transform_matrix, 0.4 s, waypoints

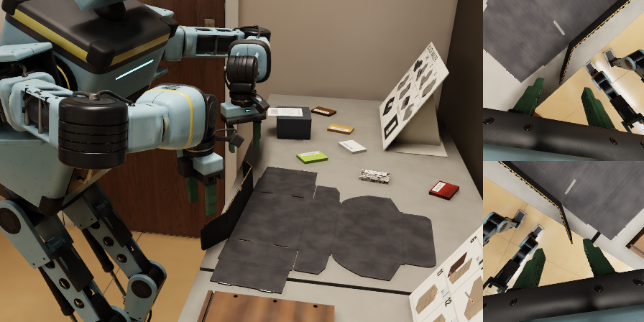R 378 -135 110, 3 0 -100, 81 -58 3, 60. L 365 190 110, 3 1 -100, -76 -65 -3, 60. Base. Camera 762 -1033 669, -28 86 -43, 95 32 1
right matrix: 0.584 0.811 0.035 0.378 0.811 -0.585 -0.001 -0.135 0.019 0.029 -0.999 0.110; gripper: 0.060
left matrix: 0.651 -0.759 0.033 0.365 -0.759 -0.651 0.007 0.190 0.017 -0.030 -0.999 0.110; gripper: 0.060
base: 0.000 0.000 0.000

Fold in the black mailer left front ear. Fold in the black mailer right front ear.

right matrix: 0.497 0.868 0.022 0.391 0.868 -0.497 0.002 -0.141 0.012 0.018 -1.000 0.067; gripper: 0.022
left matrix: 0.612 -0.791 0.020 0.370 -0.791 -0.612 0.006 0.189 0.007 -0.019 -1.000 0.066; gripper: 0.022
base: -0.001 0.001 0.001
